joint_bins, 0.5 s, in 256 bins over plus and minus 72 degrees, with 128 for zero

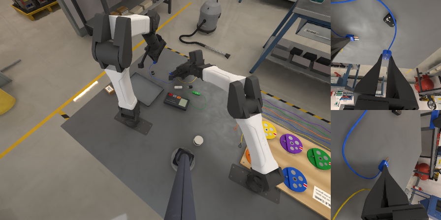R joints 49 63 56 9 76 79, 440 262 16, 32 74 -60, 24 54 80, 0. L joints -12 8 107 42 83 -22, 421 368 81, 43 -4 -90, 20 98 5, 15. Camera -103 30 626, 42 22 -88, 46 -89 0

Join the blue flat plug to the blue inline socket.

128 128 128 128 128 128 0 132 133 114 162 112 64 17
